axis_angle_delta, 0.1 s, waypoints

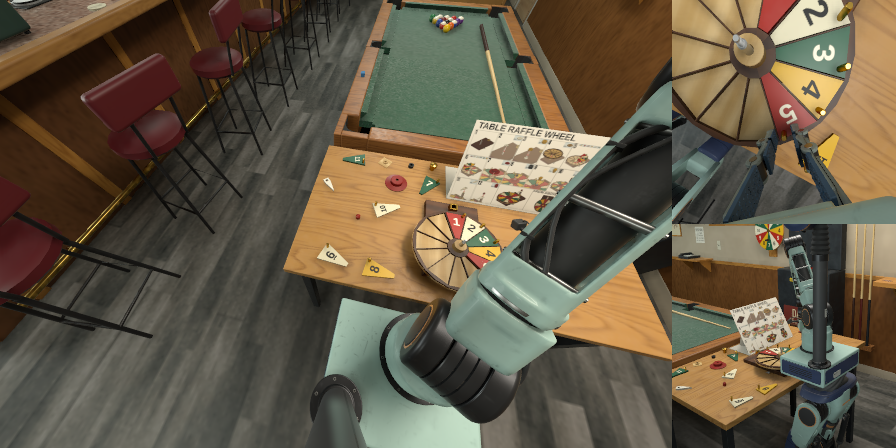R 317 -276 85, -2 2 -100, 72 -69 -3, 26. Base. Camera -14 151 750, 50 12 -86, 24 -97 0

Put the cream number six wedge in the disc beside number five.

position: 0.0 0.3 2.5; rotation: -0.68 -0.08 0.73 0.9; gripper: 3.0
base: 0.0 0.0 0.0
